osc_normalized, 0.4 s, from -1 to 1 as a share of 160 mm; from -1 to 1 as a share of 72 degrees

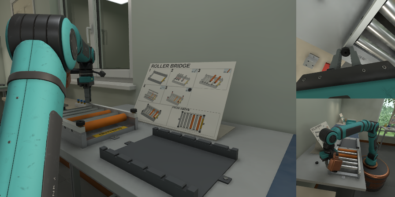R 786 457 82, 0 0 -100, -90 -45 0, 24. Camera 14 -207 248, 91 39 -16, 39 -92 -1

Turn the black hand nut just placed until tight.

[0.000, 0.000, 0.000, 0.000, -0.002, -0.641, 0.99]
